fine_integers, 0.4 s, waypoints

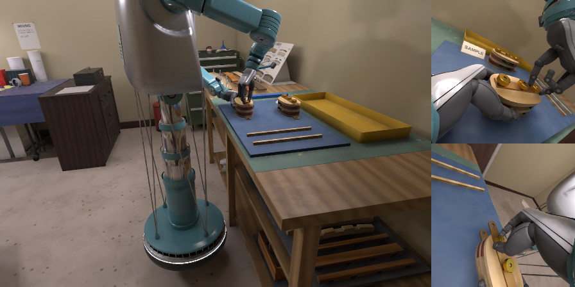R 323 -134 948, 0 0 -100, -90 -44 0, 7, tips 17 31 124, 16 63 125, 7 43 71. L 340 -61 900, -25 -92 -31, -97 24 6, 70, tips 16 -4 125, 21 -90 126, 5 -88 125. Base. Camera -218 -1164 1266, 32 85 -41, 93 -37 -5
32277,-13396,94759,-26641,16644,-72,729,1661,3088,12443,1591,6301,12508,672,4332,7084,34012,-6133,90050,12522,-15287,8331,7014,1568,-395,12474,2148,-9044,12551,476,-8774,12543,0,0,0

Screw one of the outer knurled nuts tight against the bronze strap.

32228,-13378,94753,-24247,19976,-11,0,1967,6896,10538,2251,2663,10590,674,4336,6690,34009,-6128,89982,12562,-15212,8233,5529,1958,-2601,12375,2157,-7348,12540,181,-8374,12558,0,9,0
